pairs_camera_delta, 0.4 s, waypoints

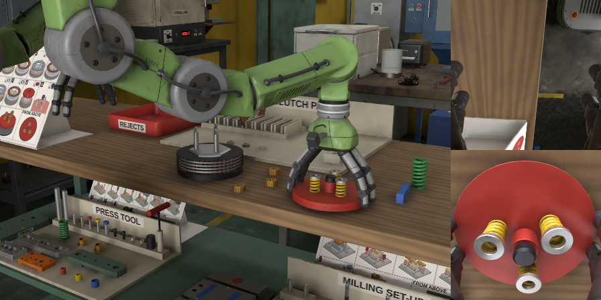R 203 81 1102, 1 96 27, -83 -15 54, 126, tips 18 -77 144, 18 75 146, -18 75 146, -18 -77 144. L -332 -107 1348, 2 96 27, -55 24 -80, 126, tips 18 74 147, 18 -74 147, -18 -74 147, -18 74 147. Base. Camera 1302, -2 -96 -28

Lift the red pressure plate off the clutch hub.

R: position x=+0 y=+4 z=+1 rotation rx=+0.1 ry=+0.1 rz=-0.3 grip=-6 thumb thumb_x=-1 thumb_y=+28 thumb_z=+6 index index_x=+2 index_y=-40 index_z=+7 middle middle_x=+2 middle_y=-40 middle_z=+6 ring ring_x=+2 ring_y=+40 ring_z=+8 | L: position x=+0 y=+0 z=+0 rotation rx=+0.0 ry=+0.0 rz=+0.0 | base forward=+0 left=+0 turn_left=+0.0
